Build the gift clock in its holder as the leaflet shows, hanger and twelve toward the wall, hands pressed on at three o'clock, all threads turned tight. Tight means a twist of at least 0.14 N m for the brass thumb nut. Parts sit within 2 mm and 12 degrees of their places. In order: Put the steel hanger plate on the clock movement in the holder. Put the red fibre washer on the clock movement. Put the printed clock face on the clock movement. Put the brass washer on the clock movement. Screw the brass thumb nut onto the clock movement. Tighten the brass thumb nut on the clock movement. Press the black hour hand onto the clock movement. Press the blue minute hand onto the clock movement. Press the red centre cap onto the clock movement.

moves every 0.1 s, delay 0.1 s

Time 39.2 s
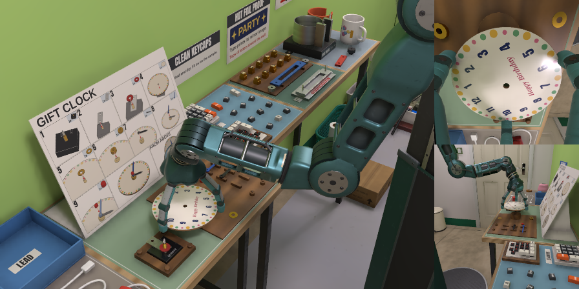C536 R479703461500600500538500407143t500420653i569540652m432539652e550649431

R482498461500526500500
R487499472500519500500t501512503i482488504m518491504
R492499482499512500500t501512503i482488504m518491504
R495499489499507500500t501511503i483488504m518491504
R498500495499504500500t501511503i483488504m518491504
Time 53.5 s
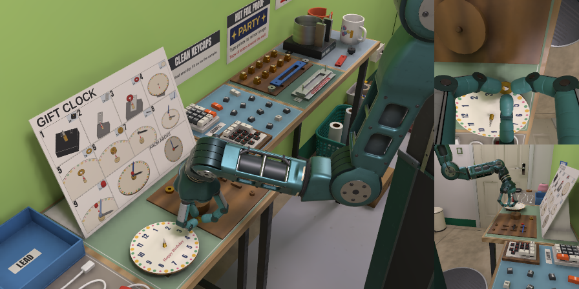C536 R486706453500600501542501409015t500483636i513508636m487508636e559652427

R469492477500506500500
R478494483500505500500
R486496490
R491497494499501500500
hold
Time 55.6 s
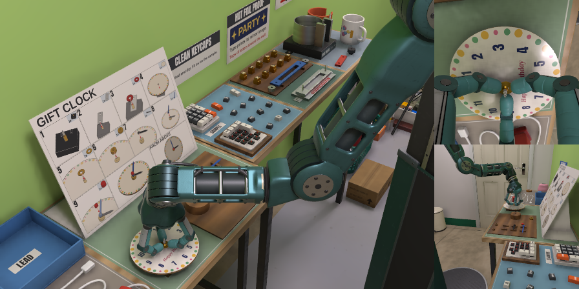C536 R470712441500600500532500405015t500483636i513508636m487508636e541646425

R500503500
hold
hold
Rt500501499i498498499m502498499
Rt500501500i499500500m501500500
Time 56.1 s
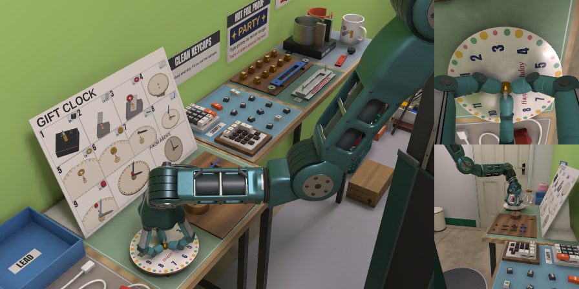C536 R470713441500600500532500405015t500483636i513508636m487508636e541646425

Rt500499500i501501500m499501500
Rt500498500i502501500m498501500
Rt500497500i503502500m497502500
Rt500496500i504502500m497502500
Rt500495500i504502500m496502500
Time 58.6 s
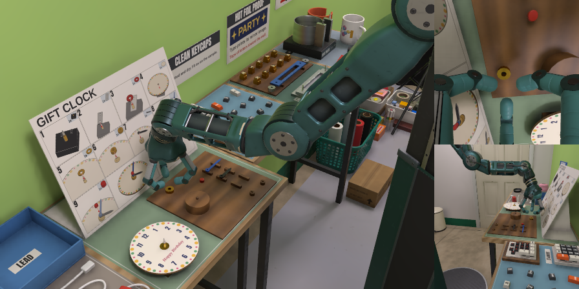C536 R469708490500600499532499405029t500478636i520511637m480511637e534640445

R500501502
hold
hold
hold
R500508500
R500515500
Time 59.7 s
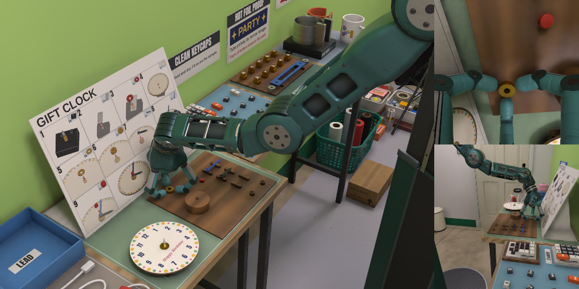C536 R469717491500600500532500405029t500478636i520511637m480511637e531637447

hold
R501502499t500504500i496497500m504497500
Rt500503500i496497500m505497500
Rt500500499i498499499m502499499
Rt500502497i495497496m505497496
Rt500504496i492495494m508496494
R500501500t500505496
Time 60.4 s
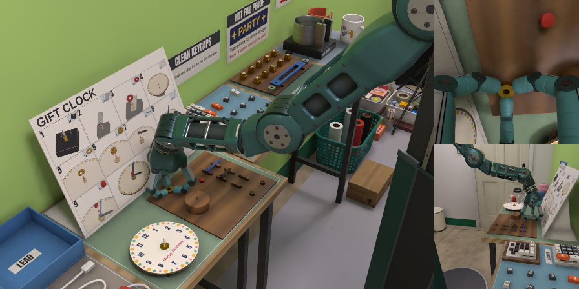C536 R469717491500600500532500405018t500482636i515509636m486508636e531637447

R500497500t500505497
R500493500
R500490498t500504498
R500487494501498500500
R501486483501492500500
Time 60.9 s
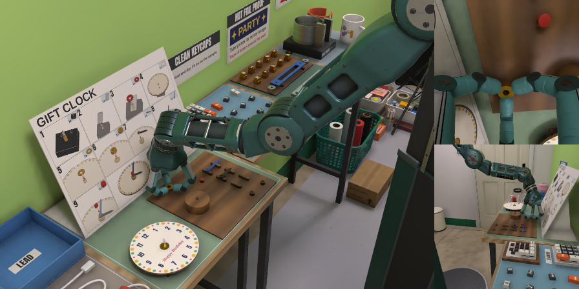C536 R469715491500600500532500405016t500483635i514508635m486508636e532638447

R501487470500485500500
R501489458499479500500
R502490450500475500500
R502490446500473500500
R502490446499473500500
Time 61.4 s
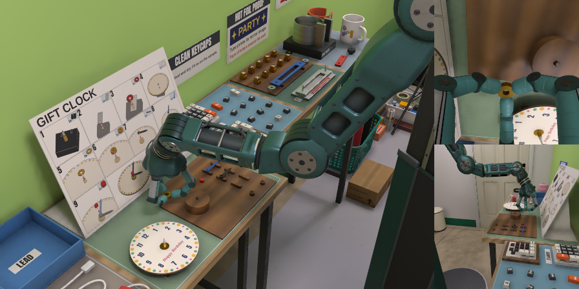C536 R470708474500600501558500419016t500483635i514508635m486508636e542646437

R501490447499473500500
R501490449499474500500
R501492459499479500500
R501495470499485500500
R500497481500491500500
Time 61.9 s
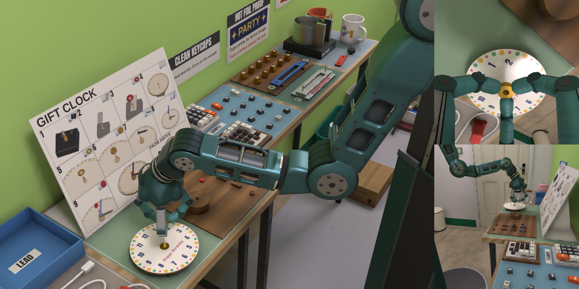C536 R470703447500600500589500454016t500483635i514508635m486508636e551650429

R500498489500495500500
R500499495499497500500
hold
hold
R501507500
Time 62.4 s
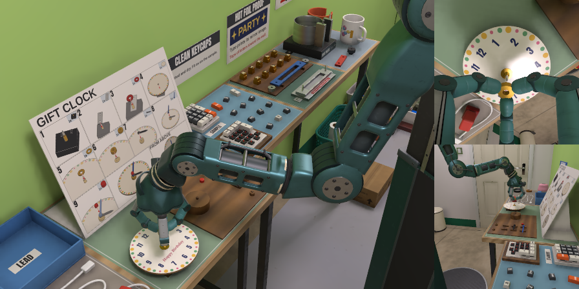C536 R470702441500600500593500464016t500483635i514508635m486508636e552650428

R501513500i493495496m507495495
R501514500
R500511500
R500510500
R500509500
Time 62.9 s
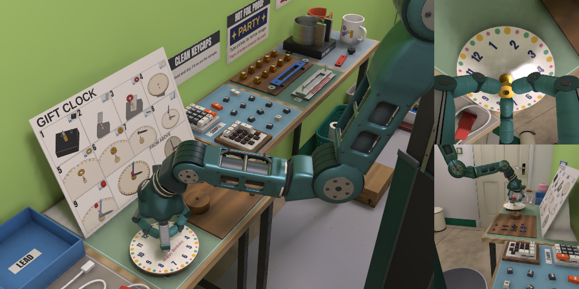C536 R470707441500600500593500464016t500483635i514508636m486508636e553650428

R500508500
R500506500i494495495m507494495
R500505500i494495495m507494495
R500504500i494495495m507494495
R500503500i494495495m507494495
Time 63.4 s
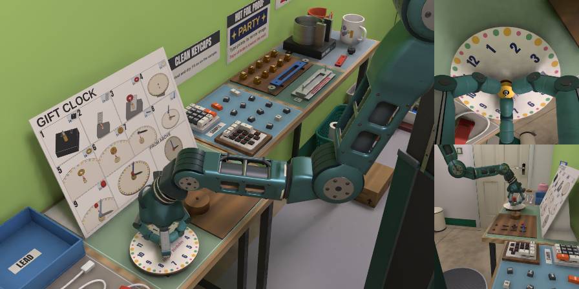C536 R470711441500600500593500464016t500483635i514508636m486508636e552650428

Ri494495496m507494495
Ri494495496m507494495
Ri494495496m507494495
R500501500500503499500i494495496m507494495
R500501500500520499500i494495496m507494495
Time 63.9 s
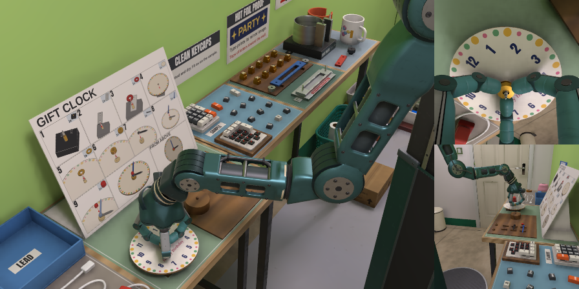C536 R470712441500600500593500463016t500483635i514508635m486508635e552650428

R500501500500539500500i494495496m507494495
R500502499500550500500i494495496m507494495
R500502499501555499500i494495496m506494495
R500501499501557499500i494495496m506494496
R499501500500558500500i494495496m506494496
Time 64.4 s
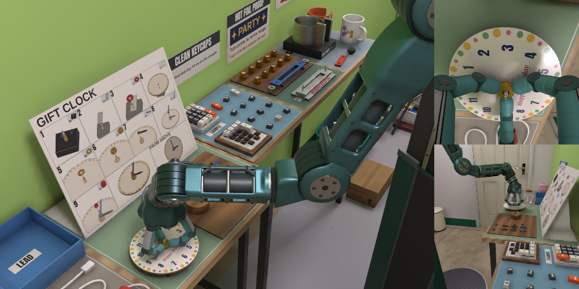C536 R470712441500600500540500408016t500483635i514508635m486508635e545648425

R499501500500558500500i494494496m506494496
R499501500500557500500i494494496m506494496
R499501500499557500500i494494496m506494496
R499501500499557500500i494494496m506494496
R499501500499557500500i494494496m506494495
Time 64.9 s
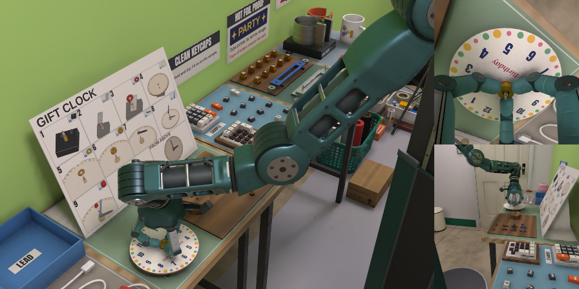C536 R470712441498600500440499420016t500483635i514508635m486508635e526637425

R499501500499557500500i494494496m506494495
R499501501498558500500i494494496m506494496
R500500501498558500500i494494496m506494496
R500500501498558500500i494494496m506494496
R500501501498557501500i494494496m506494496
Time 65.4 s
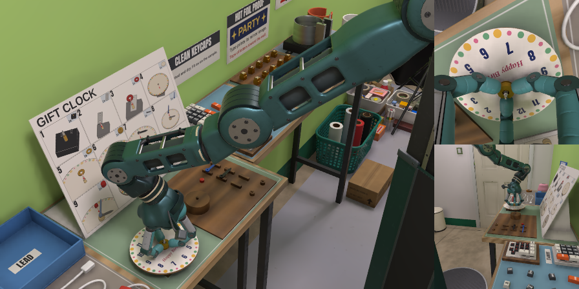C536 R470712441498600501401498512016t500483635i514508635m486508635e511623433

R500501501498557501500i494494496m506494496
R500501501498558500500i495494496m505494496
R499501501498558500500i494494496m505494496
R499501501498557500500i494494495m505494495
R500501501499558501500i495494495m505494495
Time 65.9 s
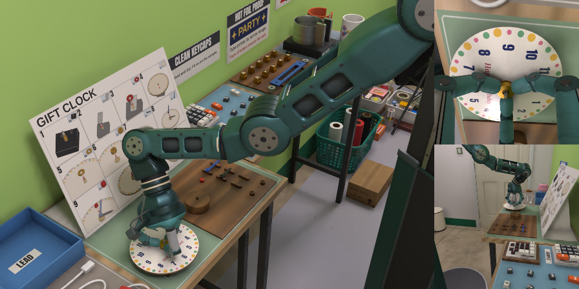C536 R470712441500600501461499592016t500482635i514508636m486508635e522632440

R500501500499558501500i495494496m505494496
R500501500499558501500i495494496m505494496
R500501500500558501500i495494496m505494496
R500501500500557501500t500505497i495494496m505494496
R500501500500557501500i495494496m505494496
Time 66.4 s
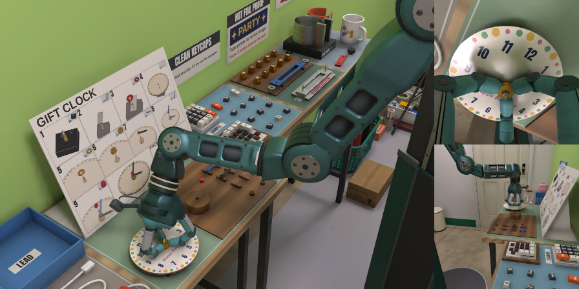C536 R470712441501600500561499579016t500482635i514508635m486508635e541645436

R500501500501555501500i495494496m505494496
R500501500501552501500i495494496m505494496
R499501500501541502500i495494496m505494496
R499500500501522502500i495494496m505494496
Ri495494496m505493496
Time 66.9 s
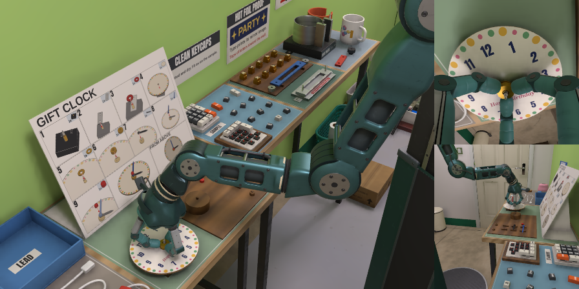C536 R471712441500600499600500504016t500483635i514508635m486508635e552650430

Rt500505498i495494496m505493496
Ri495494496m505493496
Rt500503499i497497498m503496498
R499501501t500500499i499500500m501500500
Rt500499500i501500500m499500500
Rt500498500i501501500m499501500
Rt500498500i502501500m498501500
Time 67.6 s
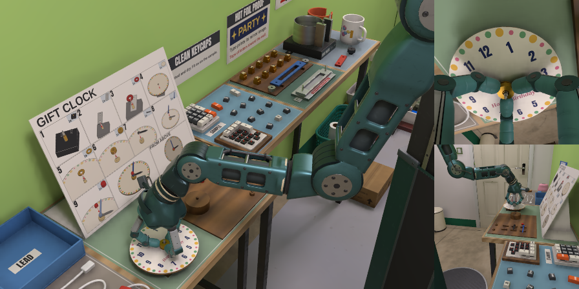C536 R470712441500600500600500502018t500482635i515508636m485509636e553650429

hold
R500499500500491500500
R500498500500472499500
R499497500500456499500i501501500
R499497500500447500500m499501500
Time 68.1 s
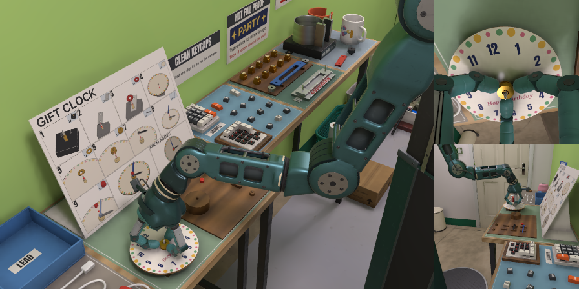C536 R470712441501600500596499528022t500480635i516509636m484509636e552650430

R499498500500443501500t500500501
R499499500499442501500
R499500501499442500500m499500501
R499500501500442500500
R499499500500443500500i501500501
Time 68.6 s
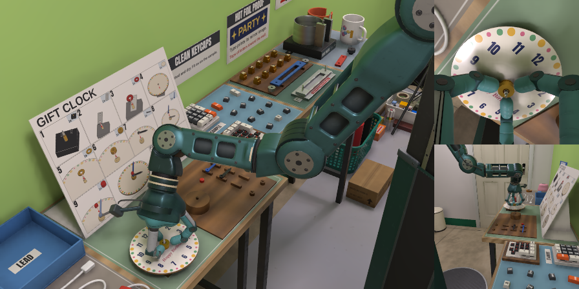C536 R470711441500600500524500597024t500480636i517510636m482510636e538644437

R500499499501443500500
R500500499501442501500
R500500499500442501500
R500499499501443500500
R500499500501443500500
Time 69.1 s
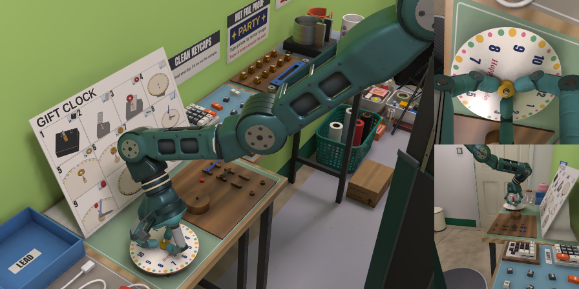C536 R470711441498600500427498568024t500480636i518510637m482510637e520631439

R500500499501442500500
R500500499501442500500
R500500499502442500500
R500500499502443499500
R501500499501443499500
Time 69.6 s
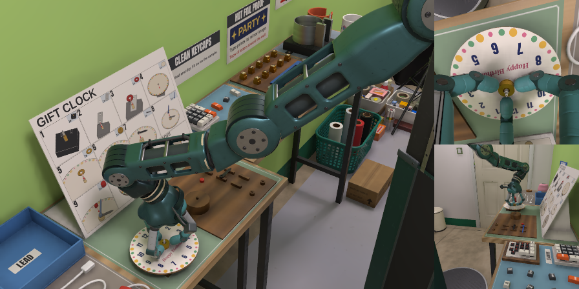C536 R470711441498600500405498469024t500480636i518510637m482510637e514627431

R500500500501442499500
R501500500501442499500
R501500500501443500500
R501500500501443500500
R501501500501442500500
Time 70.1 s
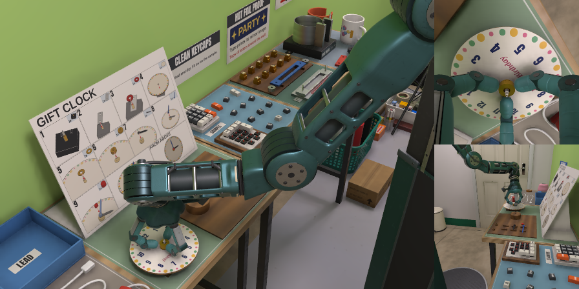C536 R470711441499600500481499402024t500480636i518510637m482510637e530640425

R501501500500442500500
R501501500500443500500
R501500500500444500500
R500500500500446500500
R500500501500450501500t500502500i498499500m502499500
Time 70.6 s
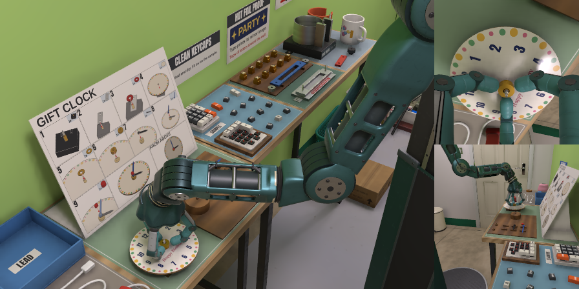C536 R470711441501600500576499435024t500480636i518510637m482510637e548649426

R500500501500466501500t500505500i495497500m505497500
R499500501500486501500
Rt500504501i495497500m505497500
Rt500500499i498499498m502499498
Rt500502498i494497496m505497496
Rt500504496i491495493m508495493
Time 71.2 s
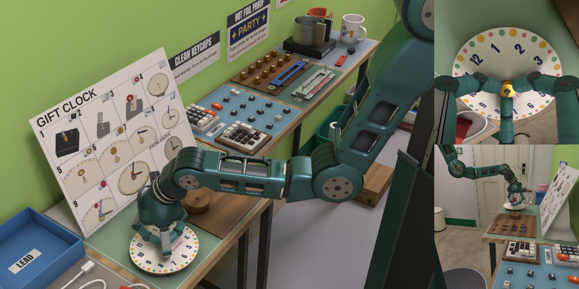C536 R470711441500600500595500469017t500484637i515509638m485509638e552650428

Rt500505496i491495493m509495494
R500500500500501500500
R501501500500516500500
R501501500500536499500
R500501500500549499500
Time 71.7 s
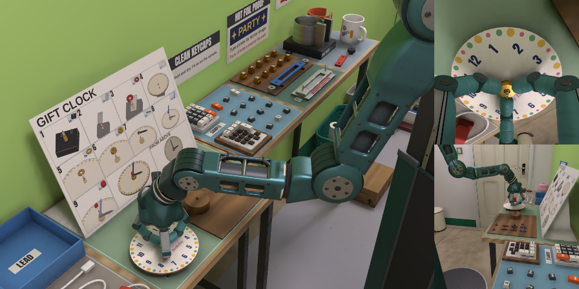C536 R470711441500600500592500461016t500484635i514508636m486508636e552650428

R500501500500555500500
R500501500500557500500
R500501500500558500500
R499501500500558500500
R499501500500558500500
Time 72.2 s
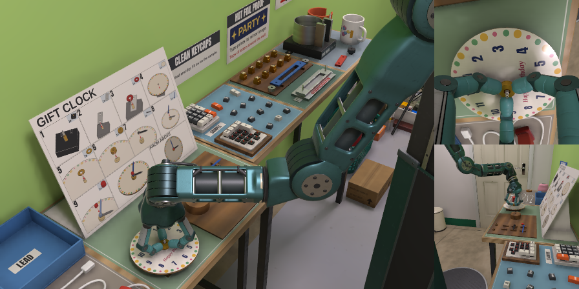C536 R470712441500600499518499402016t500484635i514508636m486508636e539645425

R499500499500558500500
R499500499499558500500
R499501500499558500500
R499500500499557501500
R500500500499557501500
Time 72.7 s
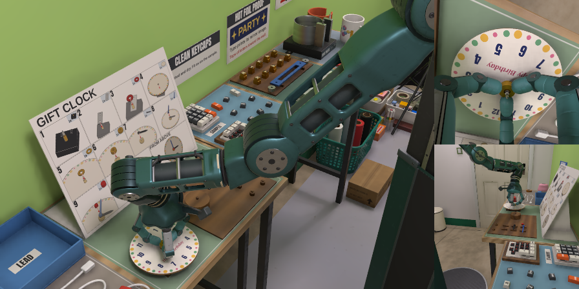C536 R470712441499600500423499437016t500484635i514508636m486508636e520632427

R500500500498558501500
R499500501498558500500
R499500501498558500500
R499500501499558500500
R499501501499557500500
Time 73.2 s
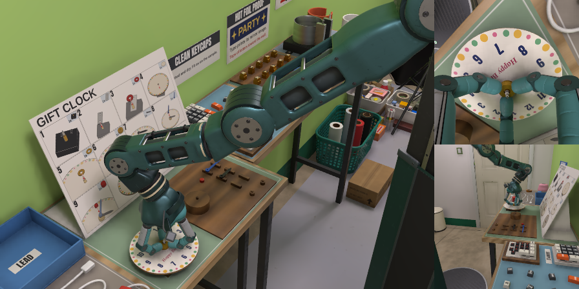C536 R470712441498600500407498537016t500484635i514508636m486508636e514625436

R499501501499557500500
R499501501499558500500
R499501501499558500500
R500501501499558500500
R500501501500558500500
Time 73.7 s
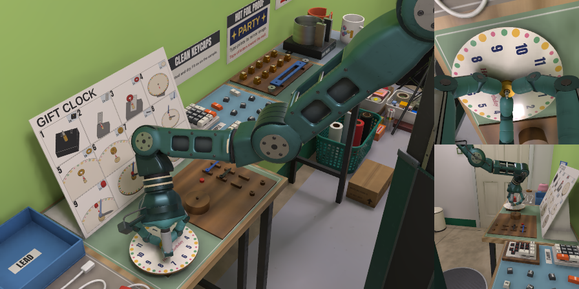C536 R470712441500600500486500599016t500484635i514508636m486508636e529638440

R500501501500558500500
R500501501501558501500
R500501501501558501500
R500501500501556501500
R500501500500552500500
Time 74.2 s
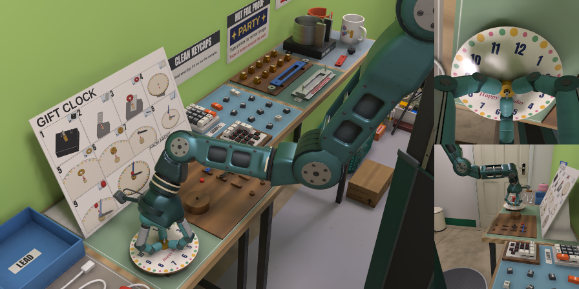C536 R470712441501600500580500560016t500484635i514508636m486508636e547648433

R500501500500544501500
R500501500500526501500
hold
hold
R500501500501500500500t500504498i492495495
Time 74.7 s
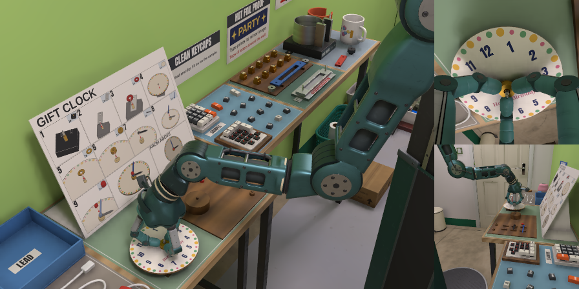C536 R470712441499600499600501502016t500484635i514508636m486508636e553650430

Rt500502499i496497498m504498497
Rt500499500i499500500m501500500
Ri501500500m499500500
Rt500498500i502501500m498501500
Rt500498500m498501500
Rt500498500i502501500m498501500
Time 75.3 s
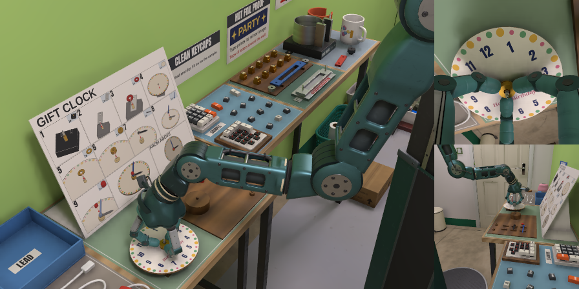C536 R470712441499600500600501502020t500482635i516509636m484509636e553650429

hold
Rm499501500
R500499500500487499500t500499501
R500499500500468499500
R500499501500454500500
R499499501500446500500
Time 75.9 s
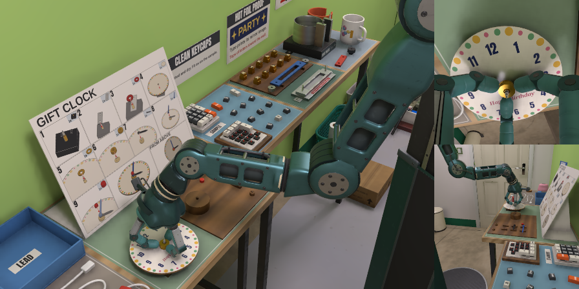C536 R470712441501600500597499523023t500480636i517510636m483510636e551650431

R499499501500443500500
R499499500499442501500
R499500500499442501500
R499499500500442500500
R499499500501442500500
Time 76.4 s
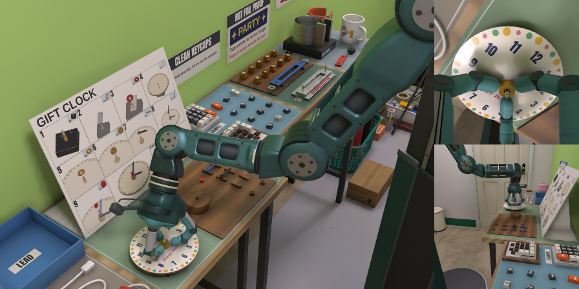C536 R470712441499600500530500595024t500480636i517510636m483510636e538644438

R499500500501443500500
R500500500500443500500
R500499500500442500500
R500499499501442500500
R500500499501442500500
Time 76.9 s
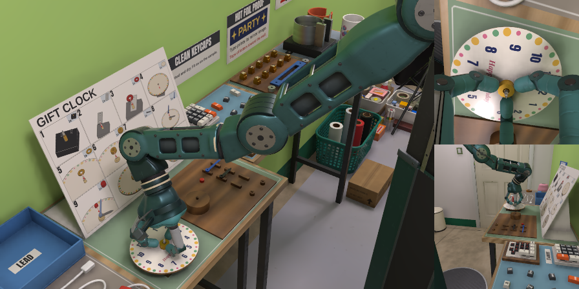C536 R470712441498600500431499573024t500480636i517510636m482510636e519630439

R500500499501443500500
R500499499501443500500
R501500499501443500500
R501500499501442500500
R501500499502442499500
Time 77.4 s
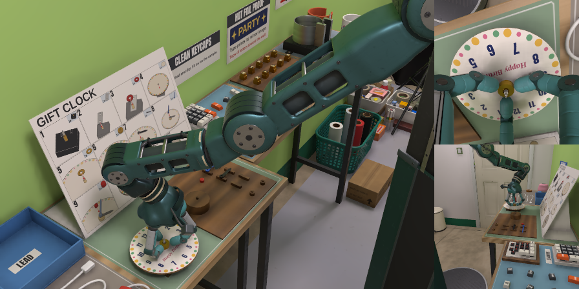C536 R470712441498600499403498476024t500480636i517510636m482510636e514627431

R500500500502442499500
R500501500501443499500
R501501500500443500500
R501500500500443500500
R501500500501442500500
